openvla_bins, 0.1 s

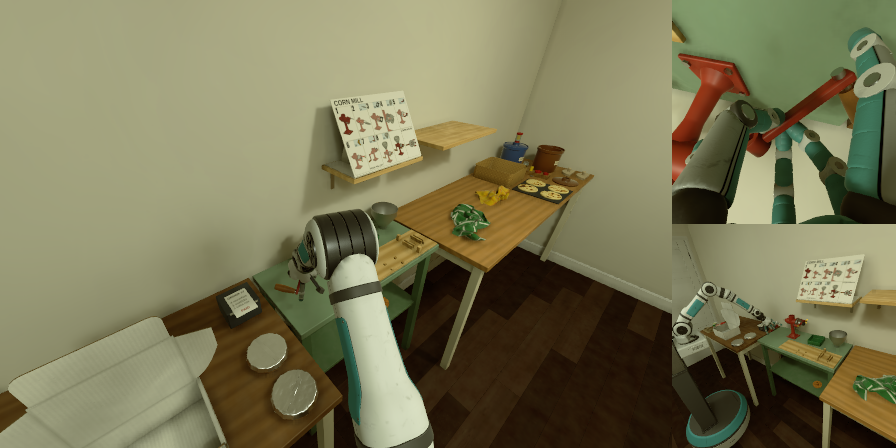R -132 188 1067, -17 36 92, -95 -32 -6, 4, tips 0 -12 145, 89 -29 145, 5 7 146, -6 8 145, -89 -29 145. Base. Head -32 32. Camera 821, 0 -85 -53

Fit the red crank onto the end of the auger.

126 125 129 141 121 123 32 128 128 128 128 128 128 128 128 128 128 128 128 128 128 128 128 128 128 128 128
